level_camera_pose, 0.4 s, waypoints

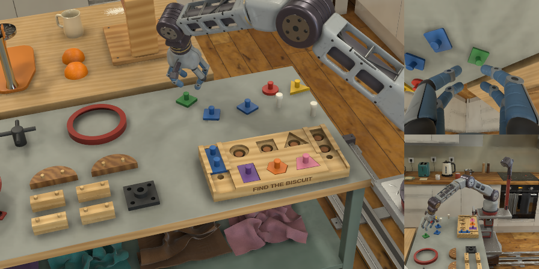R -83 1039 1564, 11 94 33, -95 0 31, 34, tips 18 -25 146, 18 25 147, -18 25 147, -18 -24 146. Base. Camera 1126, -3 62 78, 100 5 0
R479760641511594533405500531034t500500500i500500500m500500500r500500500 B500500500

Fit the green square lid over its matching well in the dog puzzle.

R477766647511594532405500532034t500499500
